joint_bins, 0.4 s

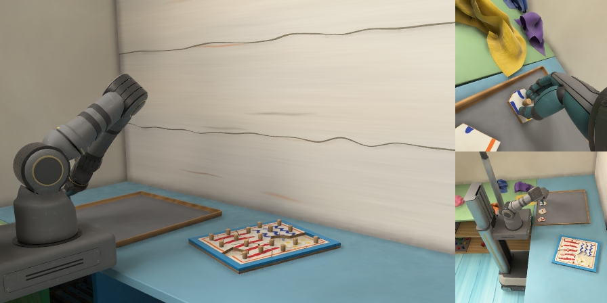R joints 11 53 61 120 -31 18 -47, 261 336 791, 0 0 -100, -31 95 0, 26, tips 12 20 105, 18 58 106, 3 59 105. Torso joints 500. Base. Camera -435 -1113 1228, 68 71 -16, 72 -69 -3

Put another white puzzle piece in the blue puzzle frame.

128 128 128 128 128 128 128 10 128 133 128 128 122 127 128 121 128 128 128 128 128
